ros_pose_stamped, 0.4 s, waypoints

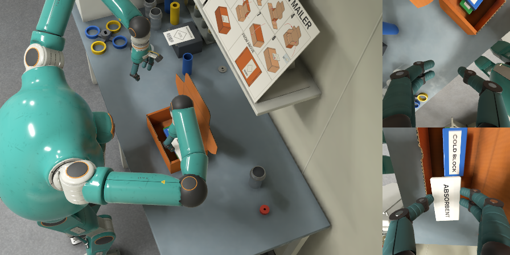R 403 -105 125, -1 -2 -100, 99 13 -1, 48, tips 0 -32 145, 12 33 146, -12 33 146. L 360 195 197, -1 0 -100, -76 -65 0, 45, tips 0 31 145, 12 -30 146, -12 -30 146. Base. Camera 71 -927 1662, 22 48 -85, 94 -35 4
right_pose: {position: {x: 0.4033, y: -0.1047, z: 0.1254}, orientation: {x: 0.660, y: 0.751, z: -0.009, w: 0.004}}
right_gripper: {position: 0.0476}
right_thumb: {thumb_x: 0.0000, thumb_y: -0.0320, thumb_z: 0.1448}
right_index: {index_x: 0.0115, index_y: 0.0328, index_z: 0.1463}
right_middle: {middle_x: -0.0115, middle_y: 0.0326, middle_z: 0.1462}
left_pose: {position: {x: 0.3601, y: 0.1946, z: 0.1966}, orientation: {x: 0.907, y: -0.420, z: -0.004, w: 0.001}}
left_gripper: {position: 0.0448}
left_thumb: {thumb_x: 0.0000, thumb_y: 0.0315, thumb_z: 0.1453}
left_index: {index_x: 0.0115, index_y: -0.0304, index_z: 0.1464}
left_middle: {middle_x: -0.0115, middle_y: -0.0304, middle_z: 0.1463}
base: {forward: 0.0000, left: 0.0000, turn_left: 0.000}

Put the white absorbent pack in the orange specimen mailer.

right_pose: {position: {x: 0.4164, y: -0.0151, z: 0.1218}, orientation: {x: 0.670, y: 0.743, z: -0.007, w: 0.005}}
right_gripper: {position: 0.0329}
right_thumb: {thumb_x: 0.0000, thumb_y: -0.0046, thumb_z: 0.1358}
right_index: {index_x: 0.0115, index_y: 0.0094, index_z: 0.1409}
right_middle: {middle_x: -0.0115, middle_y: 0.0103, middle_z: 0.1409}
left_pose: {position: {x: 0.3601, y: 0.1947, z: 0.1965}, orientation: {x: 0.907, y: -0.420, z: -0.004, w: 0.001}}
left_thumb: {thumb_x: 0.0000, thumb_y: 0.0324, thumb_z: 0.1451}
left_index: {index_x: 0.0115, index_y: -0.0297, index_z: 0.1462}
left_middle: {middle_x: -0.0115, middle_y: -0.0297, middle_z: 0.1462}
base: {forward: 0.0001, left: 0.0000, turn_left: 0.000}
